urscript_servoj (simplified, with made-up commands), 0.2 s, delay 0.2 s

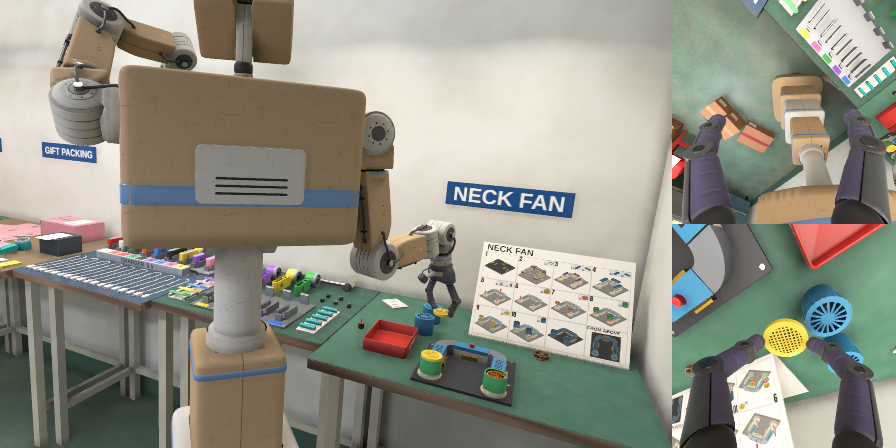R joints -1 3 68 101 -3 -93 -78, 145 -615 92, 4 -20 -98, 97 23 -1, 45, tips 0 -29 146, 0 32 146. L joints 132 5 -112 84 -77 43 -104, 392 117 458, 0 0 -100, 0 -100 0, 126, tips 0 75 146, 0 -74 147. Torso joints 661. Base. Camera -920 144 558, 92 -35 -18, -35 -94 7
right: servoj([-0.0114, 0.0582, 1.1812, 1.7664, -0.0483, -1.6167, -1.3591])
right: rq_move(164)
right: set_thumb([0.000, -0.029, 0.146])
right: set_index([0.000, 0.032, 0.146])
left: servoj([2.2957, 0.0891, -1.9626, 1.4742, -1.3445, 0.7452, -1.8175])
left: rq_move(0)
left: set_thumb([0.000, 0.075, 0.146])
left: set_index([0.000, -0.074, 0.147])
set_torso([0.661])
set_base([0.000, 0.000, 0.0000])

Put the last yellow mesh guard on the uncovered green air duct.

right: servoj([-0.0126, 0.0576, 1.1809, 1.7684, -0.0482, -1.6173, -1.3587])
right: rq_move(194)
right: set_thumb([0.000, -0.021, 0.144])
right: set_index([0.000, 0.019, 0.144])
left: servoj([2.2966, 0.0934, -1.9584, 1.4810, -1.3443, 0.7426, -1.8124])
set_base([0.000, 0.000, -0.0645])
